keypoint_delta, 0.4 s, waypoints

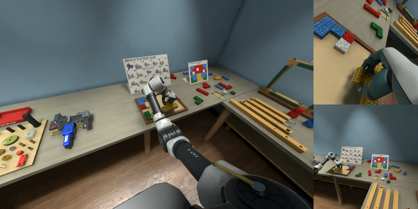R 105 522 573, 0 100 0, 90 1 43, 34, tips 14 21 124, 24 69 125, 6 70 126, -10 43 56, -22 42 51. Base. Head -26 38. Camera 600, 3 69 72, 100 -5 0

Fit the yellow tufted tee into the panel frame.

R499505501513500507486500494t502516496i499492498m500492498r500500500l500500500 B500500500
